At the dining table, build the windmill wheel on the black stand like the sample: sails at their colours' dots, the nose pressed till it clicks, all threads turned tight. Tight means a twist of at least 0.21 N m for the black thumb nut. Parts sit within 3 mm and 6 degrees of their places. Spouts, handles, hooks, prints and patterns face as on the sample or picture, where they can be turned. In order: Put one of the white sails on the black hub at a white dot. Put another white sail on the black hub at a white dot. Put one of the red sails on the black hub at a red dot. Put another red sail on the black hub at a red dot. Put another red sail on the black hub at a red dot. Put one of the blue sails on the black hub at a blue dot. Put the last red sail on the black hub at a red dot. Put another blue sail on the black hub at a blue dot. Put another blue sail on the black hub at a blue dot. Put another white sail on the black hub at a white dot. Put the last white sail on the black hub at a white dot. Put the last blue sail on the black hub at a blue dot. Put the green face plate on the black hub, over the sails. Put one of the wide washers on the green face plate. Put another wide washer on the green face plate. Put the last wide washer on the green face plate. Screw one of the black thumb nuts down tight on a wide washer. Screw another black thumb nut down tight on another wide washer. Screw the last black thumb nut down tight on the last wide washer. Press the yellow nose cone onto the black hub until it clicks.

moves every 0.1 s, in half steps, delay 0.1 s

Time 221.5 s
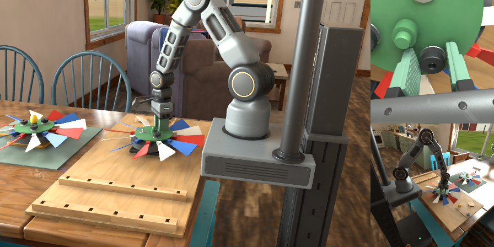C521 R485637577501600500460501591035e516512553

R502500499501496502500
R500500500501472502500
R500500500500444500500
R500500500502414499500
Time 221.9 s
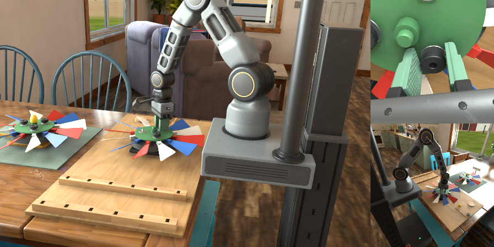C521 R485637577500600500452500588032e517512553

R500500500502396499500
R500498500500388500500
R498500501499386498500
R500500500502386499500
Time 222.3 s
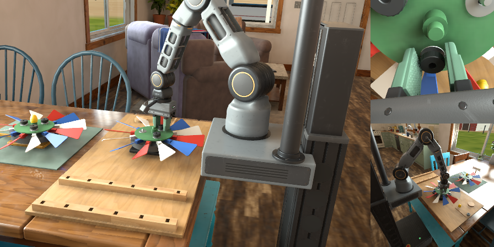C521 R485637577500600500406500535032e517512553

R500500500502386499500
R500500500500386500500
R502500499499386498500
R500500500502386499500
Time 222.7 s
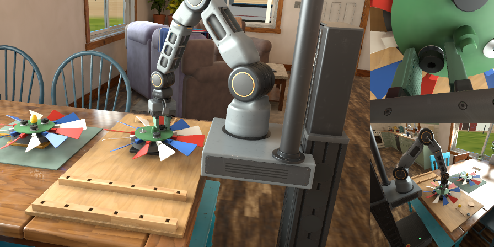C521 R485637577500600500411500454032e517512553

R500500500502384499500
R500500500500384500500
R500498500499386498500
R500500500502386499500
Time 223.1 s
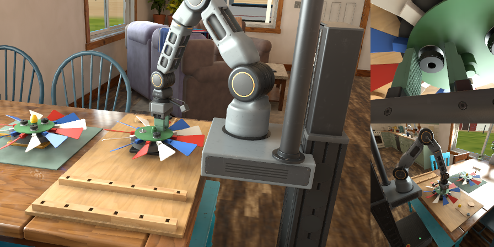C521 R485637577500600500476500403032e517511553

R500500500502386499500
R500500500500386500500
R500500500500386500500
R500500500502386499500
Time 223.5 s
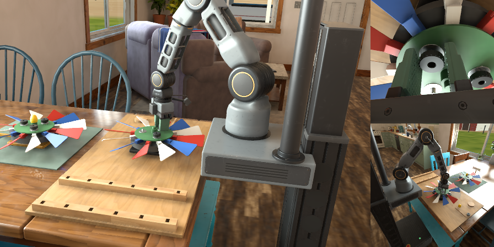C521 R485637577500600500556500417032e517511553

R500500500502386499500
R500500500500386500500
R500500500500388500500
R500500500502404499500
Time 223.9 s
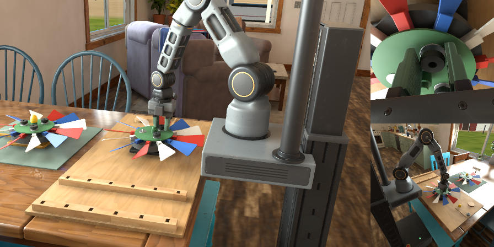C521 R485637577499600500599500487032e517512553

R500500500502426499468
R500500500500458500500
hold
hold
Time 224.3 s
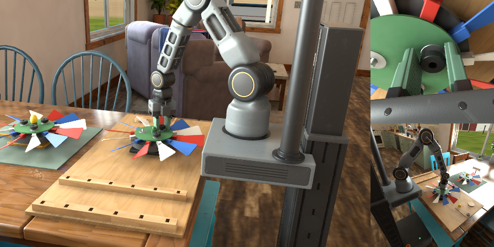C521 R485637577500600500592500540030e517512553

hold
hold
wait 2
R498500501500528500500
R498500501500558500500
